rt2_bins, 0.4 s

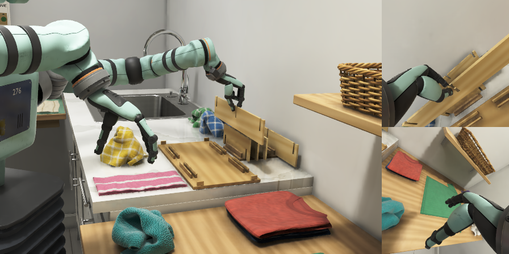R 463 -167 203, 0 0 -100, 100 0 0, 81, tips 13 -10 103, 18 89 104, 3 90 105. L 581 434 163, 9 0 -100, -80 -59 -7, 0, tips 13 -35 103, 14 -47 105, 5 -38 53. Base. Camera 721 -806 443, -21 94 -27, 97 23 3

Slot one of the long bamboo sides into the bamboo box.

0 128 128 128 128 128 128 0 128 128 128 128 128 128 128 128 128 114 110 106 128 128 128 255 128 128 128 128 128 128 128 128 128 128 128 128
